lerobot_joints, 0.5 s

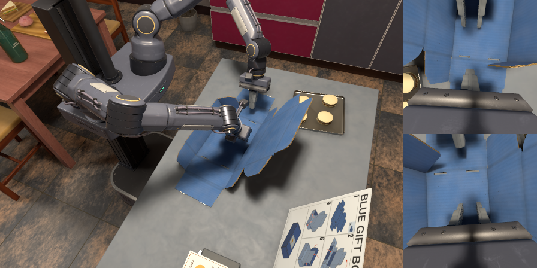R joints 8 71 34 76 -40 43 -55, 552 25 868, 0 43 -90, 100 1 0, 31. L joints 32 57 40 90 -45 44 -67, 542 164 896, 10 -37 -93, -99 -1 -10, 0. Torso joints 584. Base. Camera 830 -576 1759, -37 48 -79, 86 50 -10
{"right_j1.pos": 8.2, "right_j2.pos": 71.2, "right_j3.pos": 33.6, "right_j4.pos": 76.3, "right_j5.pos": -40.1, "right_j6.pos": 42.9, "right_j7.pos": -55.3, "right_grip.pos": 28, "left_j1.pos": 32.1, "left_j2.pos": 56.8, "left_j3.pos": 39.6, "left_j4.pos": 89.6, "left_j5.pos": -45.3, "left_j6.pos": 44.3, "left_j7.pos": -66.5, "left_grip.pos": 0, "t1.pos": 584.4, "forward.pos": 0.0, "left.pos": 0.0, "turn_left.pos": 0.0}

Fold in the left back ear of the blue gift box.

{"right_j1.pos": 8.1, "right_j2.pos": 72.1, "right_j3.pos": 32.9, "right_j4.pos": 76.3, "right_j5.pos": -40.6, "right_j6.pos": 42.6, "right_j7.pos": -55.3, "right_grip.pos": 27, "left_j1.pos": 35.8, "left_j2.pos": 73.1, "left_j3.pos": 48.6, "left_j4.pos": 53.7, "left_j5.pos": -32.4, "left_j6.pos": 70.2, "left_j7.pos": -92.3, "left_grip.pos": 0, "t1.pos": 583.6, "forward.pos": 0.0, "left.pos": 0.1, "turn_left.pos": 0.0}
